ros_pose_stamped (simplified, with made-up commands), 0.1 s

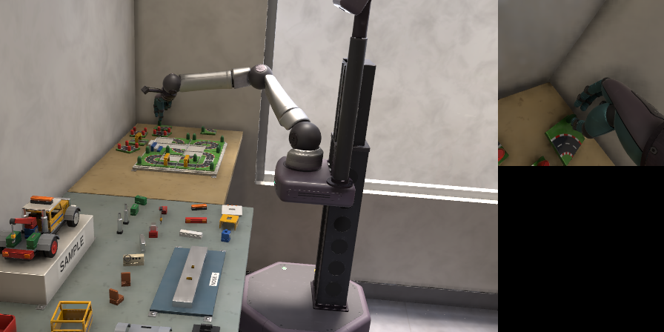R 669 -360 50, 10 -22 -97, 41 -88 25, 20, tips 15 29 124, 24 64 125, 7 65 125, -10 40 66, -21 39 59. Base. Camera 197 1762 623, 3 -94 -34, -100 -6 6
pose: {position: {x: 0.6686, y: -0.3605, z: 0.0500}, orientation: {x: 0.968, y: 0.217, z: 0.027, w: 0.121}}
gripper: {position: 0.0200}
thumb: {thumb_x: 0.0152, thumb_y: 0.0293, thumb_z: 0.1243}
index: {index_x: 0.0238, index_y: 0.0640, index_z: 0.1253}
middle: {middle_x: 0.0066, middle_y: 0.0646, middle_z: 0.1250}
ring: {ring_x: -0.0095, ring_y: 0.0400, ring_z: 0.0656}
little: {little_x: -0.0210, little_y: 0.0393, little_z: 0.0594}
base: {forward: 0.0000, left: 0.0000, turn_left: 0.000}

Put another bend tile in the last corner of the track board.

pose: {position: {x: 0.6683, y: -0.3603, z: 0.0327}, orientation: {x: 0.968, y: 0.217, z: 0.027, w: 0.121}}
gripper: {position: 0.0180}
thumb: {thumb_x: 0.0152, thumb_y: 0.0319, thumb_z: 0.1243}
index: {index_x: 0.0238, index_y: 0.0615, index_z: 0.1252}
middle: {middle_x: 0.0066, middle_y: 0.0626, middle_z: 0.1250}
ring: {ring_x: -0.0096, ring_y: 0.0404, ring_z: 0.0648}
little: {little_x: -0.0213, little_y: 0.0398, little_z: 0.0590}
base: {forward: 0.0001, left: -0.0001, turn_left: 0.000}
